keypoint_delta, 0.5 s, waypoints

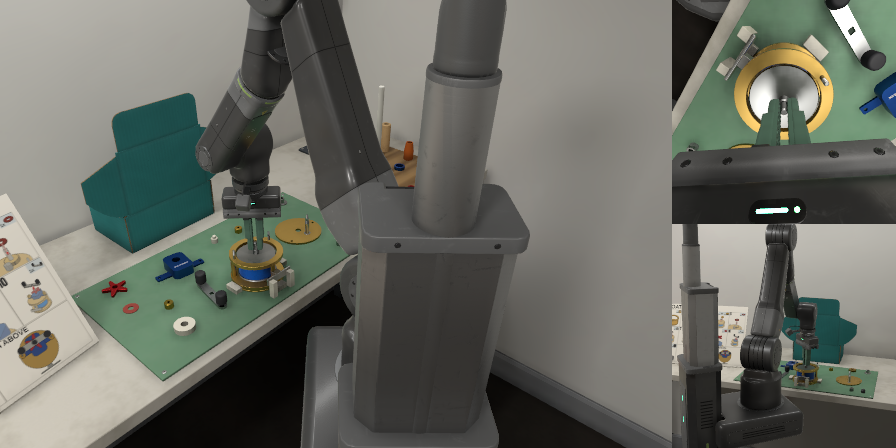R -155 619 919, 0 100 0, -100 0 -7, 8. Base. Camera 703, 1 53 85, 100 -2 0

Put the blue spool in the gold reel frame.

R500498500515500502486500500 B500500500
